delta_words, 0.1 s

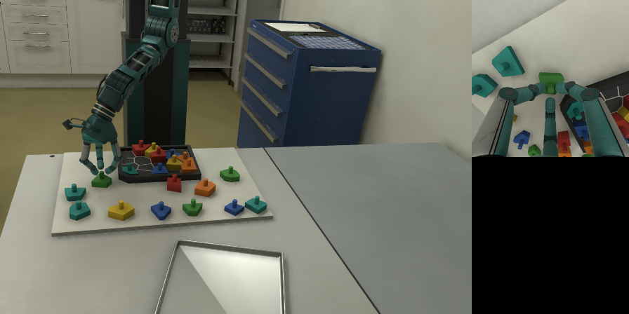R -320 626 1063, 0 100 0, 63 0 78, 22, tips 0 -19 152, 17 10 153, -16 9 152. Base. Camera 691, 5 46 89, 99 -10 0

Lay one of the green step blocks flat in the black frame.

R down 10 close 3t500502500i497498500m502499500
